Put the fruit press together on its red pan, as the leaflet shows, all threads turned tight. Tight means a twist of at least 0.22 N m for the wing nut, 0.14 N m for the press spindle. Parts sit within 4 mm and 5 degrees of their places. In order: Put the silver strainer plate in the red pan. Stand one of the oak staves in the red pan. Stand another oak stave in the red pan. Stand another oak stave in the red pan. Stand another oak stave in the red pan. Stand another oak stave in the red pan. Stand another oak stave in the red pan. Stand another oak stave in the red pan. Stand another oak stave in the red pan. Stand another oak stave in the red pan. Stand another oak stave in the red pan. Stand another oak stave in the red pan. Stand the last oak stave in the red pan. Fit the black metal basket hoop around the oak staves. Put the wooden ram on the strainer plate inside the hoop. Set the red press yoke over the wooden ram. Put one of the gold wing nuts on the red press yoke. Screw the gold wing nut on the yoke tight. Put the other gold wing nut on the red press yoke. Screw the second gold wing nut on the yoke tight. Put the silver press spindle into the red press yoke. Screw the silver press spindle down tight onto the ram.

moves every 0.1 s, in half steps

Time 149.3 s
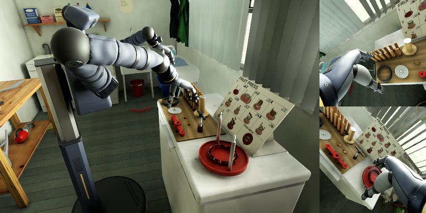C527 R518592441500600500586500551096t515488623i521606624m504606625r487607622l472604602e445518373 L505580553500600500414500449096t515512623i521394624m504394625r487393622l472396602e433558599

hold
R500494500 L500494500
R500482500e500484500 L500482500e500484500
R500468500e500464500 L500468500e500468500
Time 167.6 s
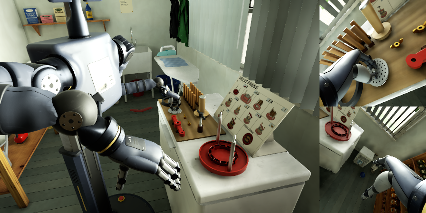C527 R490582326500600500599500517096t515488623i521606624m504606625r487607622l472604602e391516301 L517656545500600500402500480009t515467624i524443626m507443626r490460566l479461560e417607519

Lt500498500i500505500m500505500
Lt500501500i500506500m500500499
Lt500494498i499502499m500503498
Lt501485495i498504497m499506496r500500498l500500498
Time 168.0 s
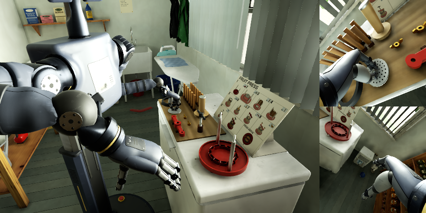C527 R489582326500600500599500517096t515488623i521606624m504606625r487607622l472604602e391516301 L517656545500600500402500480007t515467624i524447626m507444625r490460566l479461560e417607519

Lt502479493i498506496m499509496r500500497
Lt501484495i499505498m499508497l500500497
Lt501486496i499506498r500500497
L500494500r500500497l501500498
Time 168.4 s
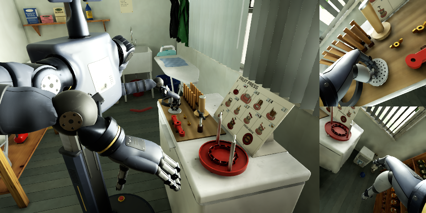C527 R490582326500600500599500517096t515488623i521606624m504606625r487607622l472604602e391516301 L517656545500600500402500480005t515465624i524446625m506444625r490460562l479461556e417607519

L501478497r500500497l501499498
L501460491
L504456463500502500500r500500497l500500498
L510458429t501486495m500509496l500500498
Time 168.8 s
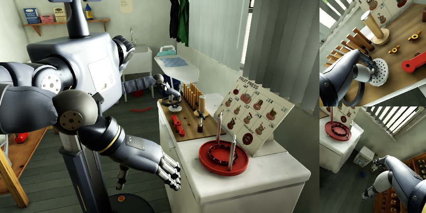C527 R490582326500600500599500517096t515488623i521606624m504606625r487607622l472604602e391516301 L518649541500600500402500481004t516464624i524446625m506443626r490460560l479460554e416607519

L511462408500502500500t501484494i498507497m500510495r500499497l500500498e501502496
L513466401500504500500t501482493i498508497m500511494l500499498e506504498
L515472400500504500500t501481493m499512494e517516488
L518476399498504501500r499499499e527514497
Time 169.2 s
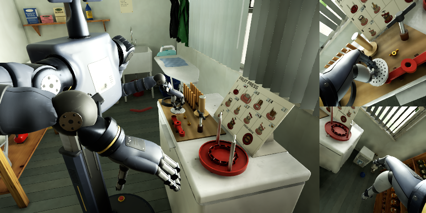C527 R489582326500600500599500517096t515488623i521606624m504606625r487607622l472604602e391516301 L521641517500600500401500483004t516464624i524447625m506444626r490459557l479459552e418609517

L523480399498504501500l500499499e537518496
L525484399498504501500
R500502500 L527486398500504500500r500498499
L528486397500504500500e561530473
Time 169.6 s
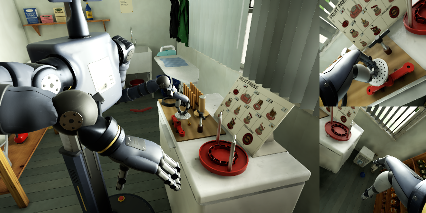C527 R490582326500600500599500517096t515488623i521606624m504606625r487607622l472604602e391516301 L526638497500600500401500486003t516464624i524447625m506444626r490458556l478458551e428615512

L531488399498504501500e569524485
L532492400498504501500e570526470
L532492402500504500500e569526453
L533488400500506500500e579518465
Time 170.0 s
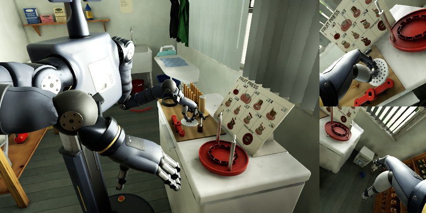C527 R490582326500600500599500517096t515488623i521606624m504606625r487607622l472604602e391516301 L534636472500600500401500489003t516464624i524447625m506444626r490457556l478458551e443621505

L535488399e584512467
L537488403498504501500e588506468
L539484404498504501500e586502460
L539484404500504500500e590494459
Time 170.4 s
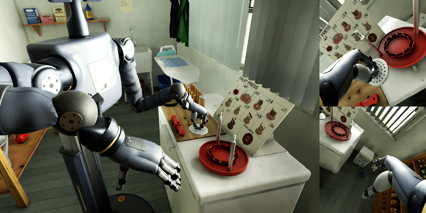C527 R490582326500600500599500517096t515488623i521606624m504606625r487607622l472604602e391516301 L543633450500600500400500492003t516464624i524447625m506444626r490457556l478458551e463622497

L542484405499504498500e585490452
L547488408498504501500e584484455
L554498410498506501500e586474462
L560512422e575472466
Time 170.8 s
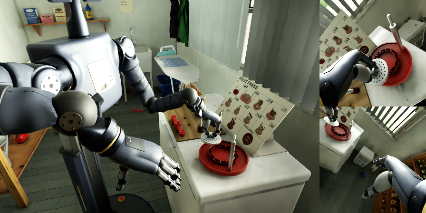C527 R489583325500600500599500517096t515488623i521606624m504606625r487607622l472604602e391516301 L554632429500600500400500496003t516464624i524447625m506444626r490457556l478458551e482618487

L565536450499504498500e555476481
L562552472497504499500e542478500
L544550491e523486507
L521538499e506498504
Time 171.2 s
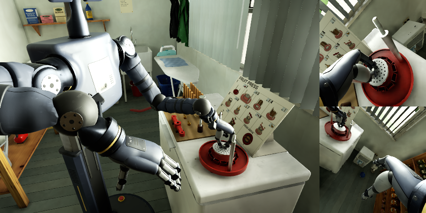C527 R490583326500600500599500517096t515488623i521606624m504606625r487607622l472604602e391516301 L566642424500600500400500497003t516464624i524447625m506444626r490457556l478458551e492614485

L507522502
hold
L498500501
hold
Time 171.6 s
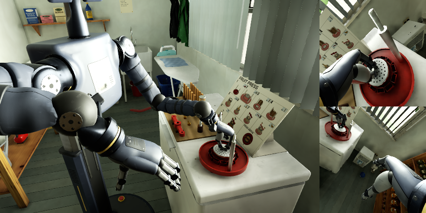C527 R489583326500600500599500517096t515488623i521606624m504606625r487607622l472604602e391516301 L566644424500600500400500497003t516464624i524447625m506444626r490457556l478458551e492614486

hold
L496502501502500493500
L493504498504500486500t500482493
L493506498506500485500
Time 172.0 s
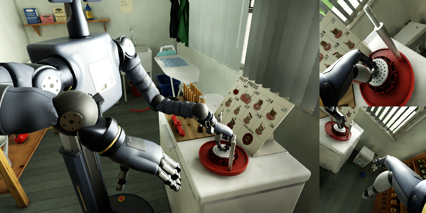C527 R490583326500600500599500517096t515488623i521606624m504606625r487607622l472604602e391516301 L565645424507600501400507497003t515464624i524447625m506444626r490457556l478458551e490615486

L495510498504500488500
L496518499502502493500
L498524501
L501524502
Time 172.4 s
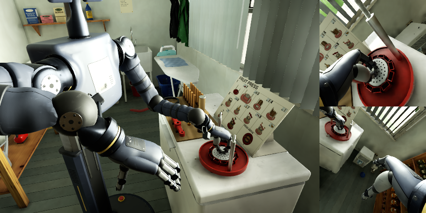C527 R490583326500600500599500517096t515488623i521606624m504606625r487607622l472604602e391516301 L565649424511599503401511498003t515464624i524447625m506444626r490457556l478458551e488616487

L500520500
L498512501
hold
Lt500482493m500514493
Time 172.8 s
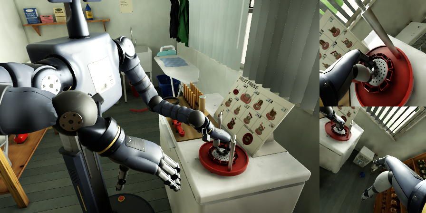C527 R489583326500600500599500517096t515488623i521606624m504606625r487607622l472604602e391516301 L565651424511599503401511498003t515463624i524447625m506443626r490457556l478458551e487616487

L500502500
Lt499487495i498505498m499511495
L500502500t500495498i499502499m499504498
L500504500t500501500i500499500m499500500
Lt500502500i500498500m500498500
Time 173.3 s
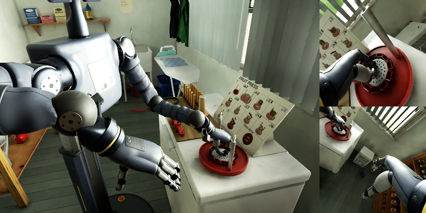C527 R489583326500600500599500517096t515488623i521606624m504606625r487607622l472604602e391516301 L565651424511599503401511498005t515464624i524447625m506442626r490457556l478458551e487616487

L500502500t500503500i500497500m499497500
L500500500t500505500i500496500m500496499
L501496502t500510501i501488500m500491499r500502504l500502504
L499478503t500511501i500489500m500493499r500501504l500501503
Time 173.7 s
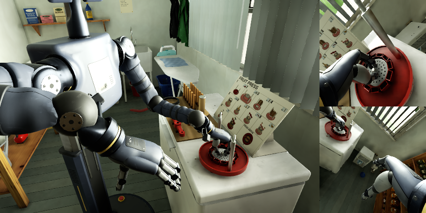C527 R490583326500600500599500517096t515488623i521606624m504606625r487607622l472604602e391516301 L565650424511599503401511498020t515471624i525438625m506435626r490458558l478459553e487616487

L491458505t500506501i499493501m500496500r500502507l501502506
L469440515498498501500t500500501i499498500
L446432529494496502500t500498500r500500503l500500503
L436430543492496501500r500500502l500500502e478504546
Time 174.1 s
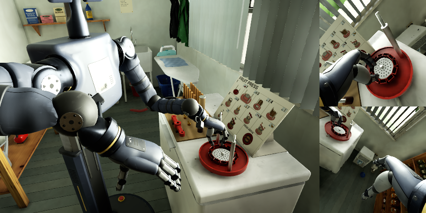C527 R490583325500600500599500517096t515488623i521606624m504606625r487607622l472604602e391516301 L556637428511599500401511496025t515474625i524434625m506433626r490459563l478460558e485617490

L436434555494498500500r500500502l500500502
L451446574494498502500m500501500
L466460592492498503500r500500502
L478472603492498503500
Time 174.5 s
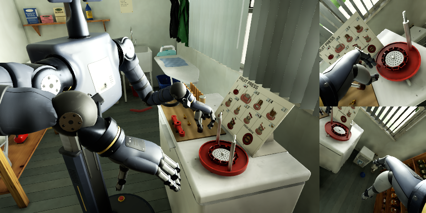C527 R489583326500600500599500517096t515488623i521606624m504606625r487607622l472604602e391516301 L547627442511599495401510494024t515473624i524434625m506434626r490459565l478461559e479616505

L486482606492496503500
L492490608494496502500
L497492609494498502500
L501494608494498502500e447452592
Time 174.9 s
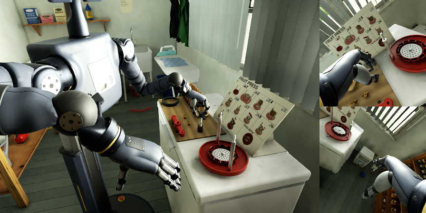C527 R490583326500600500599500517096t515488623i521606624m504606625r487607622l472604602e391516301 L545623469509599489401508491024t515473624i524434625m506434626r490459566l479461559e468610526

L501496608494498502500e444450583
L501496608494498500500e437452570
L501496608494496500500e435456556
L499494610494496502500e436458543
